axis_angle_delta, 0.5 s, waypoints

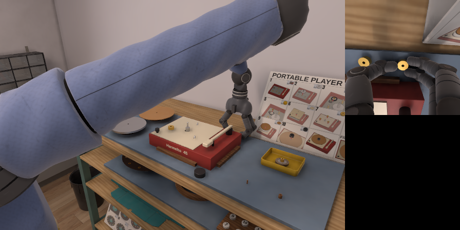R 901 -260 15, -1 1 -100, -2 -100 -1, 17, tips 0 -23 159, 15 19 161, -15 15 160. Base. Camera 29 -657 506, 69 61 -39, 65 -76 -3

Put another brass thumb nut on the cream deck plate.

position: 0.0 0.0 0.0; gripper: 0.0; thumb: 0.0 0.3 -0.1; index: 0.0 -0.4 -0.1; middle: 0.0 0.0 -0.1
base: 0.0 0.0 0.0
